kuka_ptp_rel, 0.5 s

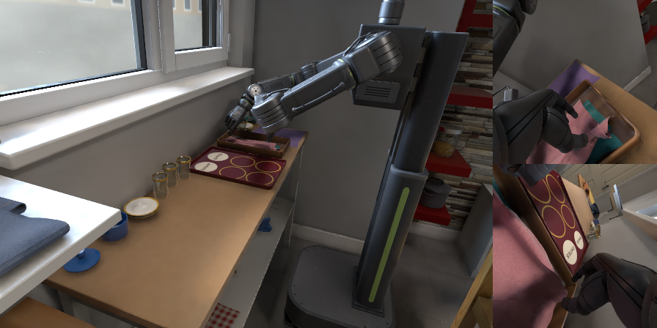R joints 58 31 -80 74 89 -37 -69, 593 -72 69, 41 2 -91, -2 100 2, 18, tips 12 18 105, 13 61 106, 5 37 62, -8 33 55, -18 33 50. L joints 55 22 -85 96 -110 48 158, 411 -73 70, 1 -2 -100, 0 100 -2, 18, tips 12 -18 104, 13 -61 105, 5 -36 63, -8 -34 55, -18 -33 50. Torso joints 774. Base. Camera 114 1102 514, 29 -86 -43, -94 -34 5

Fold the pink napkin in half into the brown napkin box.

R: PTP_REL {A1 -0.84, A2 -1.54, A3 0.77, A4 -2.47, A5 0.50, A6 1.74, A7 -2.09}
R: GRIP(16.2)
R: SET_index({index_x 0.0, index_y -1.0, index_z 0.0})
L: PTP_REL {A1 -0.07, A2 -0.30, A3 -1.03, A4 0.91, A5 -2.53, A6 1.69, A7 3.32}
L: GRIP(21.2)
L: SET_thumb({thumb_x 0.4, thumb_y 1.2, thumb_z 0.0})
L: SET_index({index_x 0.2, index_y -2.3, index_z 0.0})
